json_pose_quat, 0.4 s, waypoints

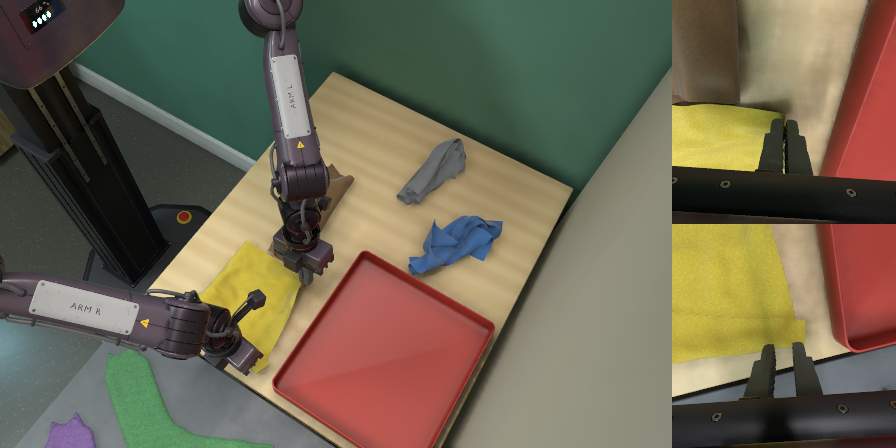R 522 -185 850, 14 14 -98, 98 -14 12, 16. L 524 17 837, 14 -14 -98, 99 -1 14, 2. Base. Camera 817 -381 1957, -24 42 -88, 85 53 2
{"right": {"position": [0.522, -0.185, 0.850], "rotation": [0.006, -0.747, -0.657, -0.099], "gripper": 0.016}, "left": {"position": [0.524, 0.017, 0.837], "rotation": [0.099, 0.709, 0.698, 0.000], "gripper": 0.002}, "base": [0.000, 0.000, 0.000]}

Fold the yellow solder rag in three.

{"right": {"position": [0.521, -0.189, 0.874]}, "left": {"gripper": 0.000}}
